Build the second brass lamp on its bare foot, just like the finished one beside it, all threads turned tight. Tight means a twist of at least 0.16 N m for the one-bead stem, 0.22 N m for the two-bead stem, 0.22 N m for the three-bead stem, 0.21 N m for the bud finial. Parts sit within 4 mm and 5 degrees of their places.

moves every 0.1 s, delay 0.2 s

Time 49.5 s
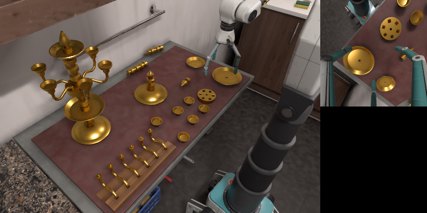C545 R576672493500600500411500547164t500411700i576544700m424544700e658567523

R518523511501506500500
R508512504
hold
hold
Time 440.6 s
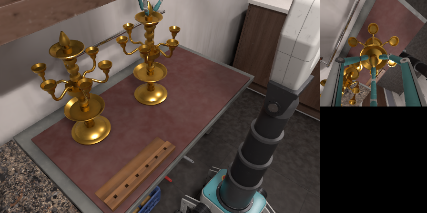C545 R489589467500600499585499447039t500474700i523513700m478513700e572532504

hold
hold
hold
R501499498500499500500
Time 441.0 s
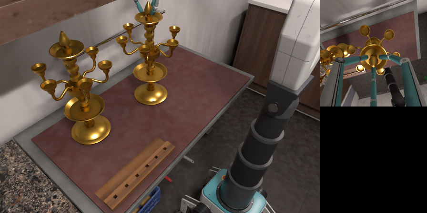C545 R489590467500600500600500508039t500474700i523513700m478513700e571535505

hold
hold
R500499498
Rt500505500i495497500m505497500
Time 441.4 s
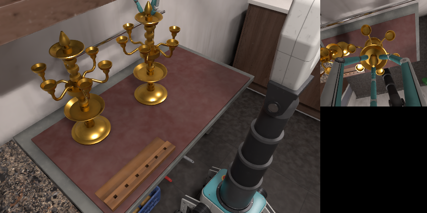C545 R489589467500600500600500510039t500474700i523513700m478513700e571535505

hold
Rt500505500i495497500
Rt500504499i495497498m505497498
R500499498500513500500t500510497i486493495m514492495
R500499498500534500500t500516494i479488491m522488491
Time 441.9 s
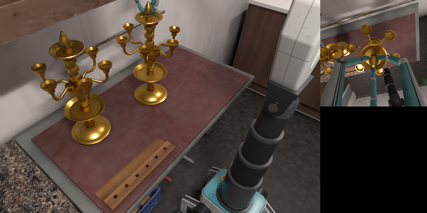C545 R489589467500600500600500510030t500478700i519510700m482510700e571535505

R500499498500555500500t500515495i481489492m520489492e502492499
R500498498501566500500t500513496i481490493m518488493
R501498498501571500500t500514495i478490492m519486492
R501498498500572500500t500515495i477490491e503486498
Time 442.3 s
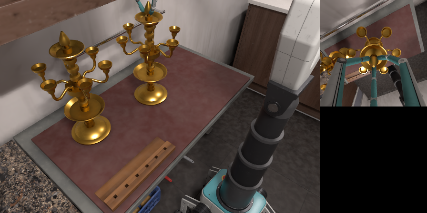C545 R489590467500600499598500481025t500481698i518509699m485511699e571534505

R501498499500573500500
R501498499500573500500t500517495i476489491m521485491e504484497
R500498498500573500500
R500498498500572500500i476488490m522485490e504484496
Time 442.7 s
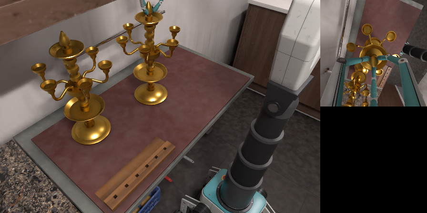C545 R489590467500600500554500416025t500481698i517509699m484510699e572530504

R501498498500572500500i476489491m522485491
R501498498500572500500e503482494
R501498498500573500500
R500498498500573500500t500516495i477489491m521485491e503481492
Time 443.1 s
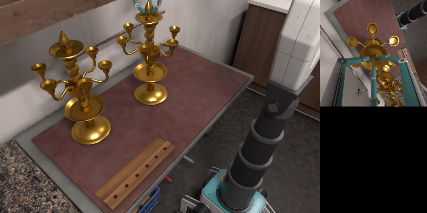C545 R489590467500600500466500406025t500481698i517509699m484510699e574523502

R500498498500573500500
R500498498500572500500e503481491
R501498498500572500500
R501498498500572500500e503480489
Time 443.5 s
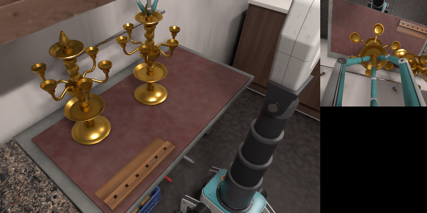C545 R489590467500600500412500452025t500481698i517509699m484510699e575519501

R500498498500572500500
R500498498500573500500e502478485
R500498498500573500500
R500498498500573500500e502478483
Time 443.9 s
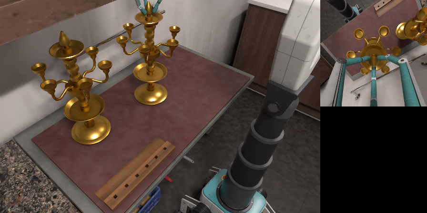C545 R489590467500600500408500540025t500481698i517509699m484510699e576510496

R500498498500572500500
R500498498500572500500t500515495i477490491m520485491e501478480
R500498498500572500500
R500498498500573500500e500478476
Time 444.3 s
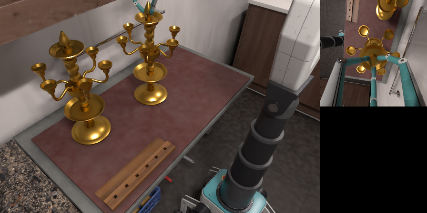C545 R489590467500600500467500594025t500481698i517509699m484510699e577503490

R500498498501560500500
R500498498501539500500t500516495i476489491m522484491
hold
hold
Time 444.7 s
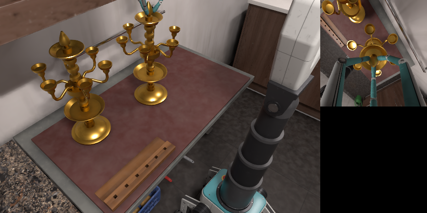C545 R489590467500600500535500594025t500481698i517509699m484509699e577498484

hold
hold
Rt500515495i478490491m521485491
hold
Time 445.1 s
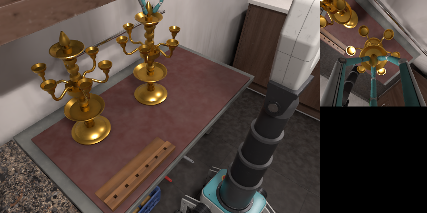C545 R489590467500600500549499587025t500481698i516509699m484509699e577496483

R501497498
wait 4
Rt500508498i488495496m511492496
Rt500501500i499500500m500500501
Rt500499500i501500500m499500500
R500497498500497500500t500498500i501501500m499501500
R500498498500478500500i501501499m499501499
R500499498500455500500t500498499i502501499m498501499e499515517
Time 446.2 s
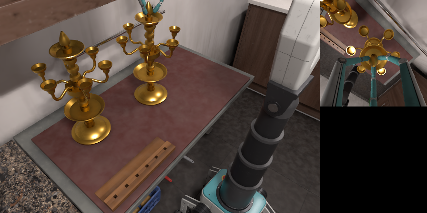C545 R489590467500600500549500587028t500479699i518510699m482510700e577496483

R500500498500438500500t500498500
R501500498500430500500e498523523
R501500498500429500500i502501501m498501501
R500499498500428500500t500499501e497524520
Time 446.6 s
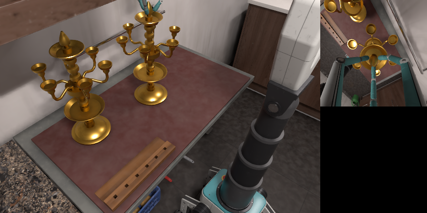C545 R489589467500600500503500600034t500477698i520512699m480511699e577501489

R500499498500428500500t500499501
R500499498500428500500t500499500m499501500e496523516
R500500498500428500500t500499500
R500499499500428500500e496522513
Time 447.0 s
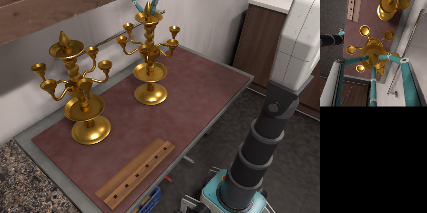C545 R489589467500600500437500578037t500475699i522512699m478512700e577507494

R500499498500428500500
R500499498500428500500e495520509
R500499498501428500500
R500499498501428500500
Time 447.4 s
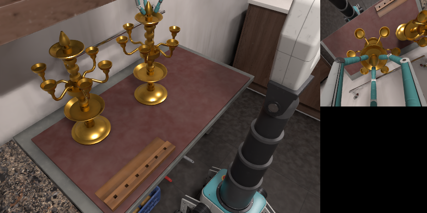C545 R489589467500600499400500507038t500474699i522512699m478513700e576514499

R500499498500428500500e495520507
R500500498500428500500
R500500498500428500500e495517505
R500499498500432500500
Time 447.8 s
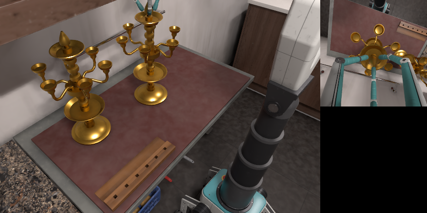C545 R489589467500600500426500432038t500474699i522512699m478513700e575521501

R500499498501451500500
R500499498501473500500
hold
hold
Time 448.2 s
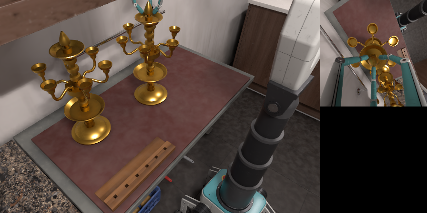C545 R489589467500600499492499400038t500474699i522512699m478513700e573526503

hold
R500499498500500500500
hold
Rt500505500i496498500m505497500
hold
Rt500505500i496498500m505497500
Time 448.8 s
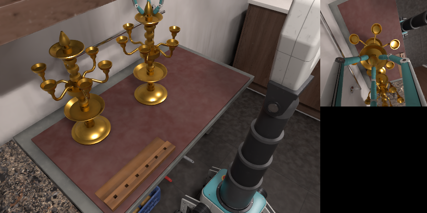C545 R489589467500600500501500400038t500475699i522512699m478513700e573527503

Rt500501500i496498500m505497500
Rt500504499i495497499m506497498
R500499498500501500500t500513496i485491495m516491494
R500499499500511500500t500521493i477486490m525486489
R500499499500530500500t500523491i473484487m528484487e503493499
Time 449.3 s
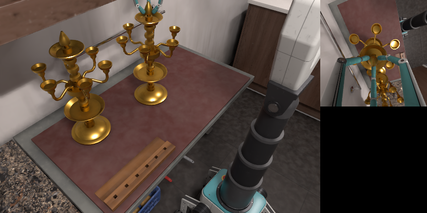C545 R489589467500600500501500400028t500479700i517510700m483510700e573527503

R501499498500548500500t500521493i475485489m526484489
R501498498500560500500t500520493i474486489m524483489
R501498497500558500500m523482489e503487496
R501498498500548500500t500521493i470488487m524480488
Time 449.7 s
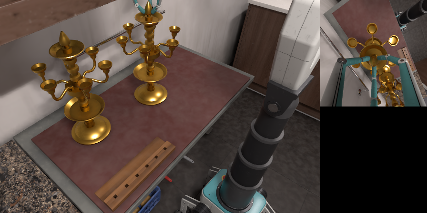C545 R489590467500600500476500403025t500481698i517509699m485511699e574525503

R502498497500537500500t500524491i464487484m525476486
R502498497500531500500t500527490i459487482m526473484
R502498497500526500500t500528489i458486481m527471483e501491496
R501498496500520500500i458487481m527470483
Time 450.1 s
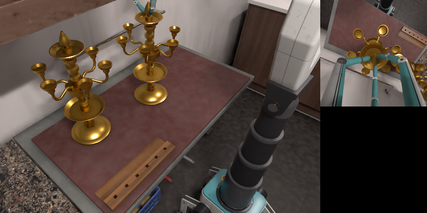C545 R489590467500600500427500432025t500481698i519506699m488513699e575521502

R501498496500515500500
R501498496500511500500
R501498497500510500500i457488481m527469483
R501498496501510500500
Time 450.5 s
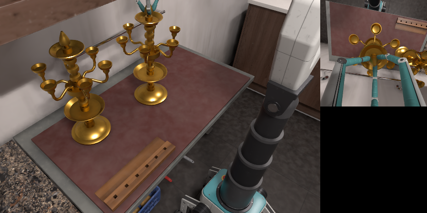C545 R489590467500600499412499452024t500482698i519507699m488512699e575519501

R501498496501510500500i457489481m526468483
R501498496500510500500
R501498497500510500500t501527490i456490481m526466483
R501498497500510500500
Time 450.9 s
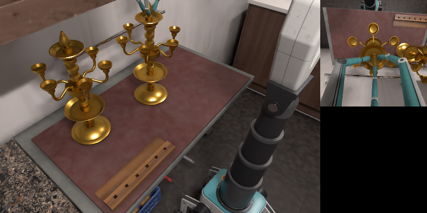C545 R489590467500600500407500463024t500482698i518507699m488512699e575518500

R501498497500510500500
R500499498500498500500t501527490i456490480m526466482
hold
Rt501527490i455491480m525465482
